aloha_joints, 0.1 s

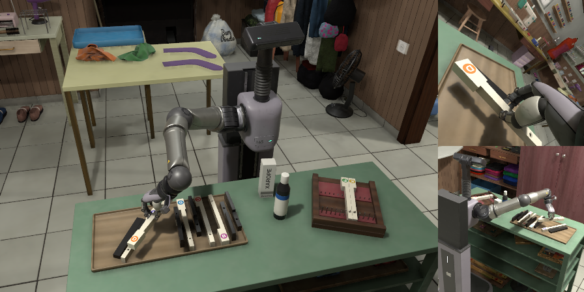R joints 133 49 30 62 -86 -103 123, 469 -493 88, 0 -1 -100, -61 -79 1, 10, tips 13 28 104, 20 50 105, 5 50 105, -8 34 49. Torso joints 666. Base. Camera 1377 -507 945, -81 20 -55, 23 97 2
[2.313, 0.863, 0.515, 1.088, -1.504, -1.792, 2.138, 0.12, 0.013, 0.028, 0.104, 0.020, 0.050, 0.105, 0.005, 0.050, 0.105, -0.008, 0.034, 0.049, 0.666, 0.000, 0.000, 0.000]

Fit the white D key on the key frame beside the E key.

[2.315, 0.863, 0.515, 1.087, -1.504, -1.793, 2.137, 0.00, 0.015, 0.044, 0.099, 0.018, 0.041, 0.102, 0.004, 0.043, 0.102, -0.008, 0.035, 0.048, 0.666, 0.000, 0.000, 0.000]
